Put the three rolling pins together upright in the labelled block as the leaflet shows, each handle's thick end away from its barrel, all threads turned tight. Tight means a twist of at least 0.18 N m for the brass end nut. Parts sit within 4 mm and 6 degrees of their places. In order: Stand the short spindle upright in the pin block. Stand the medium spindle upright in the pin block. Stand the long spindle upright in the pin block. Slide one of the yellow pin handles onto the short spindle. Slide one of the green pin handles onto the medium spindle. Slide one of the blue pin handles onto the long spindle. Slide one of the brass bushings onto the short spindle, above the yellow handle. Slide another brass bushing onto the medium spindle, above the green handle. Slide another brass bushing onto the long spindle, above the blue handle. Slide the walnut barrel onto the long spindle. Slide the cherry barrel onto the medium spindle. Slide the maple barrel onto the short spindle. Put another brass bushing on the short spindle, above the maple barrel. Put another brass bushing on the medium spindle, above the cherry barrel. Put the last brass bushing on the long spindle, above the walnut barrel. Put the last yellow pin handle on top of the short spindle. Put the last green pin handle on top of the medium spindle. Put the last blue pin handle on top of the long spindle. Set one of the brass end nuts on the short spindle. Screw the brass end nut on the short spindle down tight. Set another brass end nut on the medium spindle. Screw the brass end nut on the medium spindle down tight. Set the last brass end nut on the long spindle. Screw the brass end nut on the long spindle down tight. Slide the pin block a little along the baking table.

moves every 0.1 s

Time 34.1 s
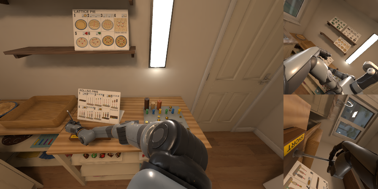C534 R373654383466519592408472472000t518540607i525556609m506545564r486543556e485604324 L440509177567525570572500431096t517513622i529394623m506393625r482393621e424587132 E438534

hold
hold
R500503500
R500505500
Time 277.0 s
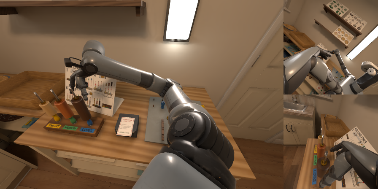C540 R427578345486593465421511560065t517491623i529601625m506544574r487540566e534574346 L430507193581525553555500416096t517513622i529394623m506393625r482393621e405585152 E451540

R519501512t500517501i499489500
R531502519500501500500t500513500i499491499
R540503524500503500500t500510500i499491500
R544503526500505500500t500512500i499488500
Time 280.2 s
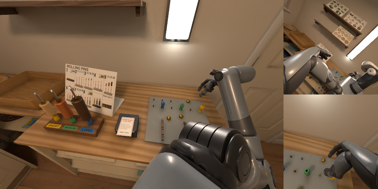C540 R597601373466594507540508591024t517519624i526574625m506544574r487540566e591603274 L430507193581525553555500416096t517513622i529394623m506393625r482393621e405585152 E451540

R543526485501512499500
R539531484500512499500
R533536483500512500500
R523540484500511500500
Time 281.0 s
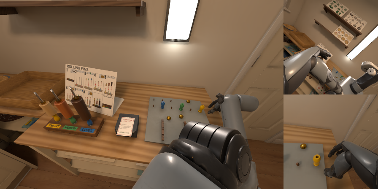C540 R615629362469594516562507578024t517519624i526574625m506544574r487540566e579612258 L430507193581525553555500416096t517513622i529394623m506393625r482393621e405585152 E451540

R499505499
hold
hold
R492504504
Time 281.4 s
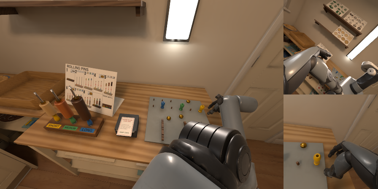C540 R615630362470594516562507578024t517519624i526574625m506544574r487540566e579612258 L430507193581525553555500416096t517513622i529394623m506393625r482393621e405585152 E451540

R485508508
R484510509
R486509508
R488508507
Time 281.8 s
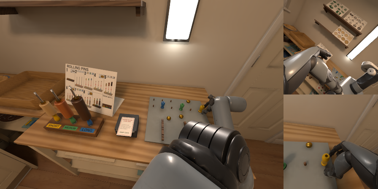C540 R608634366470594516562507578024t517519624i526574625m506544574r487540566e576615259 L430507193581525553555500416096t517513622i529394623m506393625r482393621e405585152 E451540

R490507507
R495504504
hold
R500500500
hold
Rt500503500i500497500
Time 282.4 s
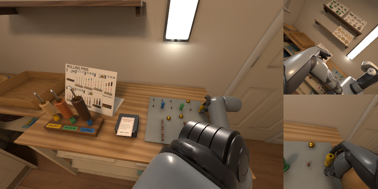C540 R606635368470594516562507578024t517519624i526574625m506544574r487540566e574616260 L430507193581525553555500416096t517513622i529394623m506393625r482393621e405585152 E451540

Rt500508500i499492500
Rt500512500i499488500
Rt500511500i499489500
Rt500504499i500496499
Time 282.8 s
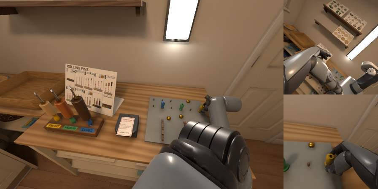C540 R606635368470594516562507578007t517530624i525564625m506544574r487540566e574616260 L430507193581525553555500416096t517513622i529394623m506393625r482393621e405585152 E451540

Rt500505498i499493497m500500498r500501498
Rt501509497i499489496m500500497r500500497
Rm500500497r500500497
Rt501508498i499489497m500500497r500500497
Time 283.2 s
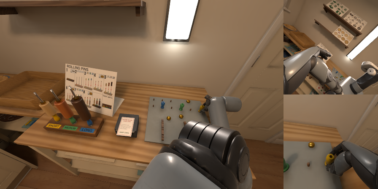C540 R606635368470594516562507578004t517533622i525563624m506544571r487540563e574616260 L430507193581525553555500416096t517513622i529394623m506393625r482393621e405585152 E451540

Rt501508498i499488496m500500497r500500497
Rm500500497r500500497
Rt502508498m500500497r500500497
Rm500500497
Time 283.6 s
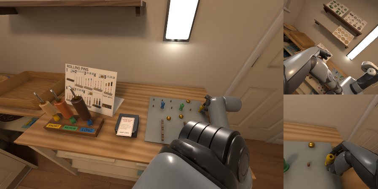C540 R606635368470594516562507578003t516534622i525562624m506544568r487540560e574616260 L430507193581525553555500416096t517513622i529394623m506393625r482393621e405585152 E451540

R500498499m500500497r500501498
R500490499
R500482499m500501498r500501498
R499481500
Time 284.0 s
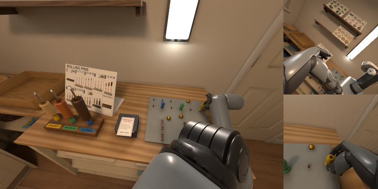C540 R606630368470594516562507578004t516533623i525562624m506544565r487542557e576615261 L430507193581525553555500416096t517513622i529394623m506393625r482393621e405585152 E451540

R497482503
R490482510500497500500m500500499r500501499
R481482518500495500500
R471481524500493500500t502507498i499491497e509495521
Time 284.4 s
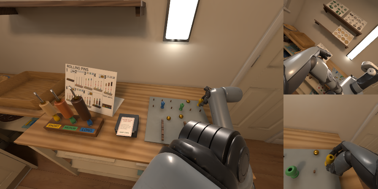C540 R600622373469594515558507581004t516533623i525562624m506545564r486542556e579614265 L430507193581525553555500416096t517513622i529394623m506393625r482393621e405585152 E451540

R464479528500492500500t502503499i499495498
R461478529500493500500t502502500i499496499m500500501r500500501
R461478528500493500500
R460478526500493500500t502505499i499495499
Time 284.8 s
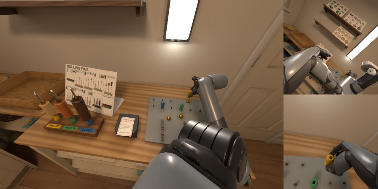C540 R583613386468594511549507587006t517531623i525562624m506545564r486543557e582611278 L430507193581525553555500416096t517513622i529394623m506393625r482393621e405585152 E451540

R459478525500493500500t502507498i500493498
R458479524501493500500t501508498m500500499
R457479523501493500500t501509497i499491497r500500499
R457478521500494500500t501507498i499493498
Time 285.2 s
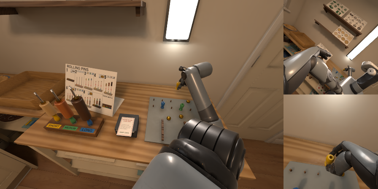C540 R564603396467594508540506592004t516532623i525562624m506545564r486543557e581608293 L430507193581525553555500416096t517513622i529394623m506393625r482393621e405585152 E451540

R457479519500494501500t502508498i499491497e496488533
R456479518500493501500t503509498i499490497
R455479516500493500500t503510497i499489496
R453479514500493500500t502508498i499491497
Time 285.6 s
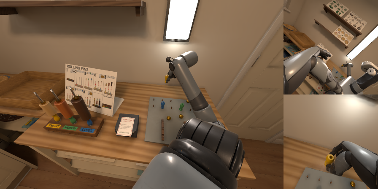C540 R544594404466594504530507595004t517532623i525561624m506545563r486543556e578603308 L430507193581525553555500416096t517513622i529394623m506393625r482393621e405585152 E451540

R453479513500493500500t502509497
R453479511500493500500t502510497i499490496
R453479509501494501500t503511497i499489496
R453479507501494501500
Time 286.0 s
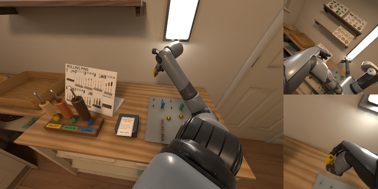C540 R523585408466594501521507598004t516532623i525561624m506545563r486543556e572596321 L430507193581525553555500416096t517513622i529394623m506393625r482393621e405585152 E451540

R451479505500493501500e485481525
R451480502500493500500
R452481500500493500500
R451481498501493501500
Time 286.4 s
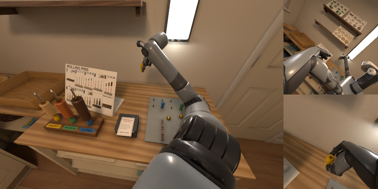C540 R502576409467594496510507599004t517532623i525561624m506545563r486543556e564588332 L430507193581525553555500416096t517513622i529394623m506393625r482393621e405585152 E451540

R450481496501494501500
R451483494500494501500
R451483492500494501500
R451484489500494501500
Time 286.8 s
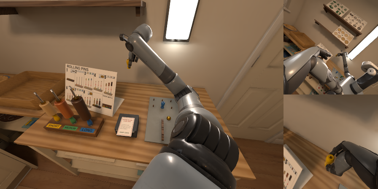C540 R480569406467594494501507600004t517532623i525561624m506545563r486543556e554580340 L430507193581525553555500416096t517513622i529394623m506393625r482393621e405585152 E451540

R451484487500494500500
R452486484500494500500
R452487482500494501500
R452488480500495501500
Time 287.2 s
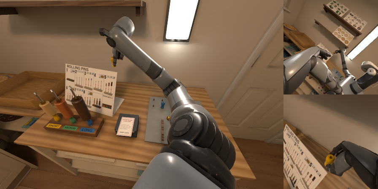C540 R458563399468594490492507599004t517532623i525561624m506545563r486543556e540575345 L430507193581525553555500416096t517513622i529394623m506393625r482393621e405585152 E451540

R453489479501495501500
R454490478501495501500
R454491475500495501500
R456493474500496500500
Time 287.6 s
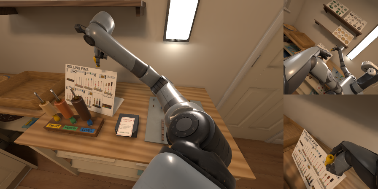C540 R438559389468594488485507599004t517532623i525561624m506545563r486543556e525571347 L430507193581525553555500416096t517513622i529394623m506393625r482393621e405585152 E451540

R456495472500496500500
R456497471500496501500e470492497
R457498470500497501500
R458499469
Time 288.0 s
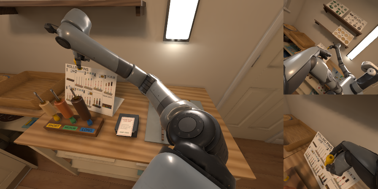C540 R419557376469594487480507598004t517532623i525561624m506545563r486543556e511568345 L430507193581525553555500416096t517513622i529394623m506393625r482393621e405584152 E451540

R458501468
R459504468
R460507468
R459510468
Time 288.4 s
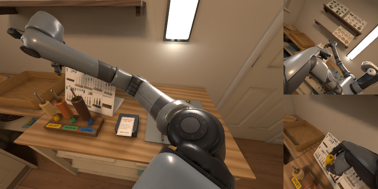C540 R400559362469594487480507598004t517532623i525561624m506545563r486543556e496566340 L430507193581525553555500416096t517513622i529394623m506393625r482393621e405584152 E451540

R460512468
R463514471t503510497i499490497e476496485
R466516476t503509498i499492498
R475514483t503510497i499490497
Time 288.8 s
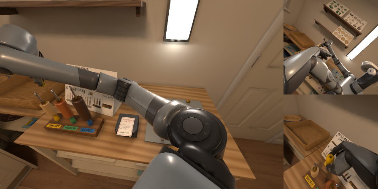C540 R384566350469594487480507598004t517533623i525562625m506545563r486543556e485565333 L430507193581525553555500416096t517513622i529394623m506393625r482393621e405585152 E451540

R484511489t503511497i499488496
R492504495t502509498i499490497
Rt502505499i499494498
R501500500t502504499i499496499m500500501r500500501
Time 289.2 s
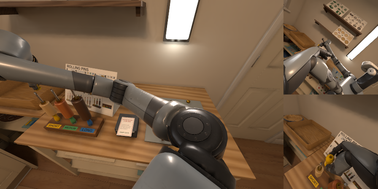C540 R381568348468594487480507598005t517532623i525562625m506545563r486543556e482565330 L430507193581525553555500416096t517513622i529394623m506393625r482393621e405585152 E451540

hold
Rm500500502r500500502
hold
R496501500
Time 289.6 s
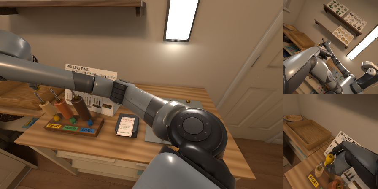C540 R381568348468594487480507598005t518532623i525562625m506545565r487543558e482565331 L430507193581525553555500416096t517513622i529394623m506393625r482393621e405585152 E451540

R489502498
R485502496499500500500
R487503497
R492505498
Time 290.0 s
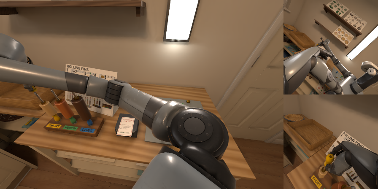C540 R376570347469594486480508598005t518532623i525562625m506545566r487543558e478563328 L430507193581525553555500416096t517513622i529394623m506393625r482393621e405585153 E451540

R497506500
R500506501
R501506500
R501505500
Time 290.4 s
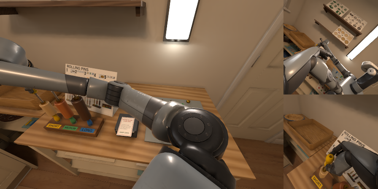C540 R375572347468594486480508598005t518532623i525562625m506545566r487543558e478565327 L430507193581525553555500416096t517513622i529394623m506393625r482393621e405585152 E451540

R500505500
R500504500
hold
hold
hold
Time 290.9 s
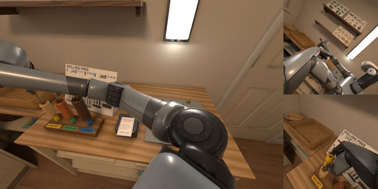C540 R375574347468594486480508598005t518532623i525562625m506545566r487543558e478566327 L430507193581525553555500416096t517513622i529394623m506393625r482393621e405585152 E451540

Rt500504499
R500501500
R500509500
R501517500
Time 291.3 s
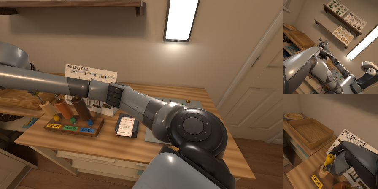C540 R375576347468594486480508598005t517532623i525562625m506545566r487543558e479566327 L430507193581525553555500416096t517513622i529394623m506393625r482393621e405585152 E451540

R501522500
R500523500
R500520500
R500513499
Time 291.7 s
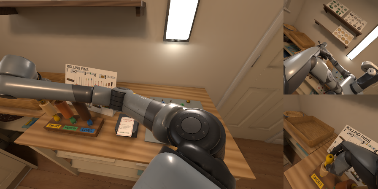C540 R375585347468594486480508598005t517532623i525562625m506545566r487543558e481572327 L430507193581525553555500416096t517513622i529394623m506393625r482393621e405585152 E451540

R501510499
R500508500
R500505500
hold
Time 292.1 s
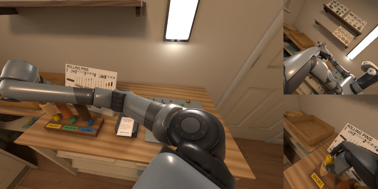C540 R375588347468594486480508598005t517532623i525562625m506545566r487543558e481574327 L430507193581525553555500416096t517513622i529394623m506393625r482393621e405585152 E451540

hold
hold
R501500501t501502499i500497499e501497503
Rt500499500i500499500
R501499501i500501500
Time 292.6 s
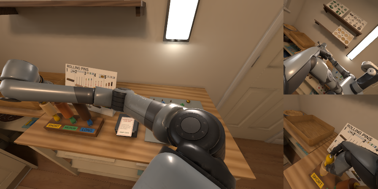C540 R375588347468594486480508598006t517531623i525562625m506545566r487543558e482573328 L430507193581525553555500416096t517513622i529394623m506393625r482393621e405585152 E451540

R502498501t500499500i500502500
R508495504t500498500i500503500
R515490507t500497500i500503500
R521486511t500491500i501508500m500499503r500499503
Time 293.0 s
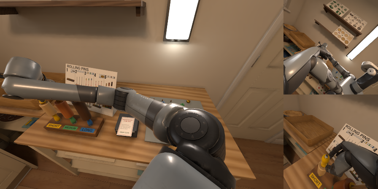C540 R379586348468594486480508598010t517529623i525565625m506545566r487543558e484573330 L430507193581524553555500416096t517513622i529394623m506393625r482393621e405585152 E451540

R525483517t500490500i501509500m500500506r500499505
R528482526500499501500m500500506r500499505
R530481534m500500505r500499505
R531481539501498503500m500500504e529497518
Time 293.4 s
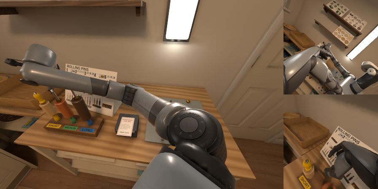C540 R391578359467593486480507598023t517519623i526574625m506544572r487541564e493574336 L430507193581525553555500416096t517513622i529394623m506393625r482393621e405585152 E451540

R532482541501497505500t500499501e533498518
R533483541501497506500r500500501
R533484540501497507500
R534487539502497507500
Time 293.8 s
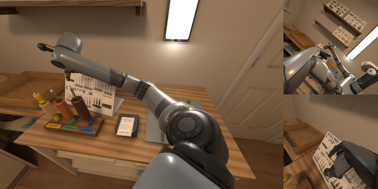C540 R405570377459590486475503597024t517518624i526574625m506544575r487541566e507574343 L430507193581525553555500416096t517513622i529394623m506393625r482393621e405584152 E451540

R536488539502496506500
R537489537501496506500
R539490535501497507500
R542492534502497507500e537502503
